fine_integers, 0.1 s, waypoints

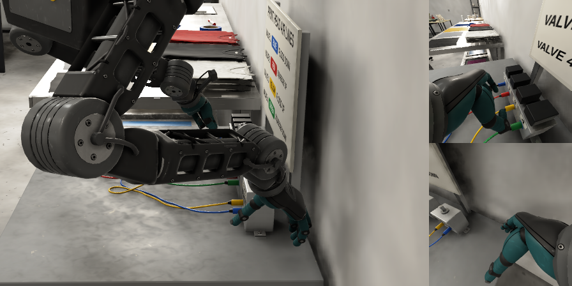R 241 -212 102, -3 53 -85, 90 -36 -26, 96, tips 15 -12 123, 21 106 124, 4 106 125, -13 107 122. L 530 321 85, 39 -32 -86, -53 -85 7, 28, tips 16 -18 107, 16 -77 107, 7 -43 70, -10 -40 63. Base. Camera -558 -1109 666, 57 76 -32, 80 -60 2
24131,-21172,10215,-22241,-13944,-3657,9600,1494,-1203,12306,2112,10565,12424,394,10633,12532,-1255,10669,12163,52971,32104,8530,27432,-7594,7096,2759,1567,-1758,10714,1620,-7735,10740,664,-4299,7044,-1002,-4013,6304,0,0,0

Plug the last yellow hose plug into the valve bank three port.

24096,-21153,10291,-22268,-13959,-3642,9600,1492,-1200,12307,2113,10562,12425,393,10631,12533,-1256,10666,12164,49048,34775,14003,26714,-7899,9006,2830,1553,-1749,10741,1625,-7769,10748,664,-4327,7386,-1002,-4013,6604,6,-2,-12
